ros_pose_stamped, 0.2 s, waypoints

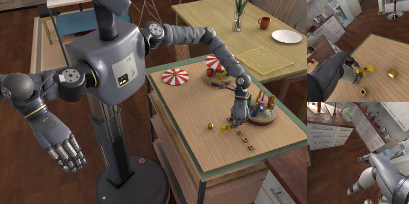R 304 -408 1329, 0 0 -100, 100 0 0, 96, tips 15 -12 123, 21 106 124, 4 106 125, -13 107 122, -28 104 102. L 498 316 949, -11 -8 -99, -60 80 0, 4, tips 15 -33 124, 16 -60 125, 7 -44 66, -10 -42 58, -22 -41 53. Base. Camera 796 -569 1903, -51 54 -67, 76 65 -5
right_pose: {position: {x: 0.3042, y: -0.4082, z: 1.3290}, orientation: {x: -0.707, y: -0.707, z: 0.000, w: 0.000}}
right_gripper: {position: 0.0960}
right_thumb: {thumb_x: 0.0149, thumb_y: -0.0120, thumb_z: 0.1231}
right_index: {index_x: 0.0211, index_y: 0.1056, index_z: 0.1242}
right_middle: {middle_x: 0.0039, middle_y: 0.1063, middle_z: 0.1253}
right_ring: {ring_x: -0.0126, ring_y: 0.1067, ring_z: 0.1216}
right_little: {little_x: -0.0282, little_y: 0.1044, little_z: 0.1022}
left_pose: {position: {x: 0.4983, y: 0.3156, z: 0.9492}, orientation: {x: 0.317, y: -0.946, z: 0.020, w: 0.068}}
left_gripper: {position: 0.0041}
left_thumb: {thumb_x: 0.0151, thumb_y: -0.0326, thumb_z: 0.1244}
left_index: {index_x: 0.0158, index_y: -0.0596, index_z: 0.1251}
left_middle: {middle_x: 0.0069, middle_y: -0.0437, middle_z: 0.0657}
left_ring: {ring_x: -0.0100, ring_y: -0.0415, ring_z: 0.0579}
left_little: {little_x: -0.0218, little_y: -0.0410, little_z: 0.0530}
base: {forward: 0.0000, left: 0.0000, turn_left: 0.000}

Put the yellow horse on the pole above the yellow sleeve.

right_pose: {position: {x: 0.3041, y: -0.4083, z: 1.3290}, orientation: {x: -0.707, y: -0.707, z: 0.000, w: 0.000}}
left_pose: {position: {x: 0.5022, y: 0.3243, z: 0.9629}, orientation: {x: 0.390, y: -0.918, z: 0.027, w: 0.064}}
left_gripper: {position: 0.0000}
left_thumb: {thumb_x: 0.0162, thumb_y: -0.0445, thumb_z: 0.1207}
left_index: {index_x: 0.0176, index_y: -0.0481, index_z: 0.1213}
left_middle: {middle_x: 0.0068, middle_y: -0.0437, middle_z: 0.0641}
left_ring: {ring_x: -0.0100, ring_y: -0.0419, ring_z: 0.0561}
left_little: {little_x: -0.0217, little_y: -0.0418, little_z: 0.0513}
base: {forward: 0.0001, left: 0.0000, turn_left: 0.000}
